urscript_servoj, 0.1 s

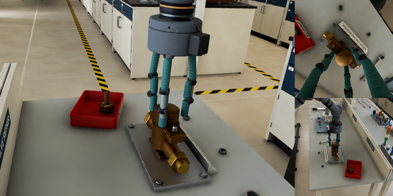R joints -20 10 46 90 -14 52 -91, 620 125 105, 0 0 -100, -100 4 0, 66. Torso joints 812. Camera 837 646 396, -28 -86 -42, -96 29 6
servoj([-0.3406, 0.1662, 0.8031, 1.5674, -0.2389, 0.9004, -1.5896])
rq_move(124)
set_torso([0.812])

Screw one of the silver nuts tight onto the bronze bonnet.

servoj([-0.3353, 0.1625, 0.7620, 1.5764, -0.2500, 0.9377, -1.6024])
